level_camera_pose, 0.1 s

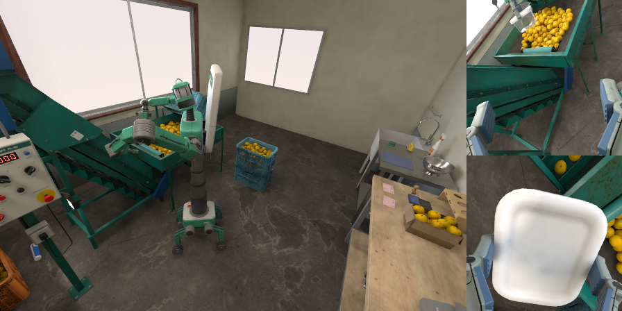R -801 838 1792, 0 98 -21, -1 21 98, 106. L -690 737 1181, -12 48 87, 96 29 -3, 116. Base. Camera 1045, 4 53 85, 100 -7 0
R300709698500598479499521598106 L328684545488548587596529497116 B500500500

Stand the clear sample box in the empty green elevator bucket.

R300709698500598479499521598096 L328684546488548587595530497116 B536488506
